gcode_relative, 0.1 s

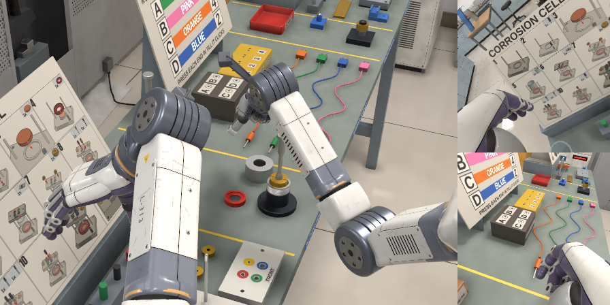R 541 -683 126, 46 -5 -88, -13 -99 -1, 26, tips 15 18 112, 16 74 110, 6 44 71, -10 40 63, -21 39 57. L 598 -114 301, 0 0 -100, -100 0 0, 96, tips 15 12 123, 21 -106 124, 4 -106 125, -13 -107 122, -28 -104 102. Base. Camera 269 607 977, 18 -80 -57, -97 -24 3

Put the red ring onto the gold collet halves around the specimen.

T1 G91 G1 X-1.1 Y15.3 Z-8.2 A0.0 B0.2 C-6.7 S33.6
